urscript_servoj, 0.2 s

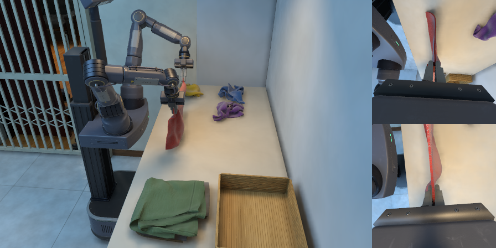R joints 67 21 81 110 -21 68 -69, 377 -191 235, 0 37 -93, 100 0 0, 3. L joints 68 14 65 110 2 65 85, 374 200 234, 0 -58 -82, 100 0 0, 4. Torso joints 485. Base. Camera 589 -1512 973, -10 85 -52, 99 11 -1
servoj([1.1773, 0.3684, 1.4171, 1.9175, -0.3604, 1.1817, -1.2057]) # right
rq_move(247) # right
servoj([1.1859, 0.2476, 1.1346, 1.9172, 0.0433, 1.1336, 1.4900]) # left
rq_move(245) # left
set_torso([0.485])
set_base([0.000, 0.000, 0.0000])

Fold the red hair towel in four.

servoj([1.0671, 0.4366, 1.3179, 1.8843, -0.4268, 1.1668, -1.1766]) # right
rq_move(255) # right
servoj([1.0902, 0.3393, 1.0768, 1.8800, -0.0415, 1.1041, 1.5496]) # left
rq_move(252) # left
set_base([0.000, 0.000, -0.0001])
